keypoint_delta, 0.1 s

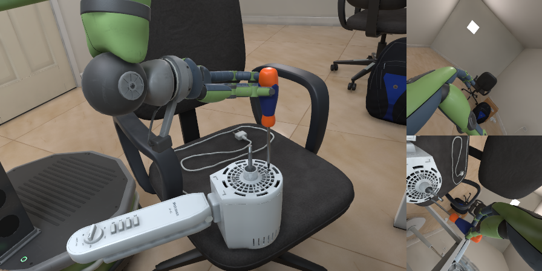R 83 213 497, 98 13 11, -15 26 96, 21, tips 27 49 145, 24 87 145, 6 82 147. L -294 -28 1281, 96 27 -11, -15 12 -98, 118, tips 15 27 141, 23 -110 144, 6 -110 144. Camera 987, -5 52 86, 100 10 0

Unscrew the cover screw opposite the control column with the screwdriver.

R496499563473505402501497372t501540485i499477496m500484495 L500500500500501500500501500
